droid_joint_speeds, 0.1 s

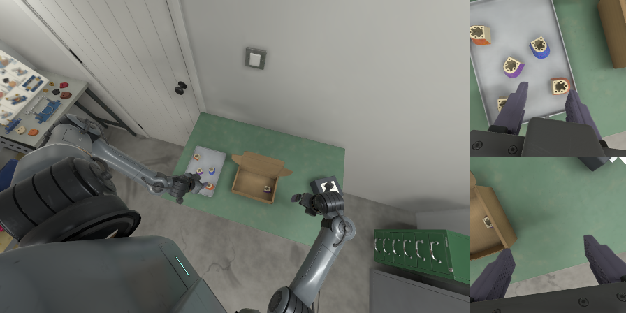R joints 16 -6 -5 76 -51 -90 -142, 497 -95 185, 4 9 -100, 33 -94 -7, 94. L joints -7 65 -71 113 24 -47 69, 228 331 113, 43 9 -90, 10 -99 -5, 53. Torso joints 697. Base. Camera 199 43 985, 26 29 -92, 73 -68 0

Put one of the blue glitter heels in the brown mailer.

[0.00, 0.00, 0.00, 0.00, 0.00, 0.00, 0.00, 0.00, -0.41, 0.05, -0.08, -0.20, 0.76, 0.26, 0.30, 0.43, 0.000, 0.000, 0.000, 0.00]
